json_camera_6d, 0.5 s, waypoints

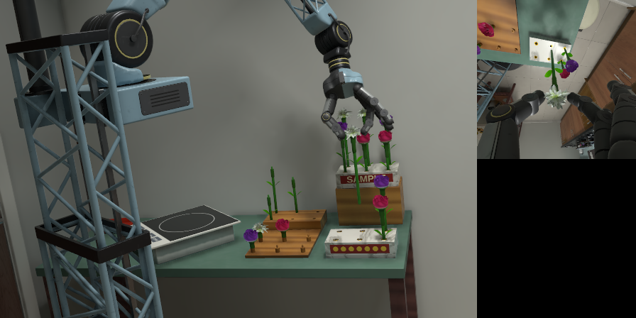R 317 -81 1708, 15 96 -24, 96 -20 -19, 40, tips 0 -33 176, 30 100 174, 0 30 178, -30 101 174. Camera 666, -13 -97 -21
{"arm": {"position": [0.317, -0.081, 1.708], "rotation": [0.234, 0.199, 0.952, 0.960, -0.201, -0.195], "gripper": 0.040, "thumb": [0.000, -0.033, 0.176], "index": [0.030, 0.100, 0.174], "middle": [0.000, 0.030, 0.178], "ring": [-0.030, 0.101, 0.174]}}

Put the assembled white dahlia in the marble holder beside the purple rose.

{"arm": {"position": [0.331, -0.018, 1.708], "rotation": [0.673, 0.190, 0.715, 0.734, -0.055, -0.676], "gripper": 0.026, "thumb": [0.000, -0.028, 0.175], "index": [0.030, 0.100, 0.174], "middle": [0.000, 0.022, 0.176], "ring": [-0.030, 0.101, 0.174]}}
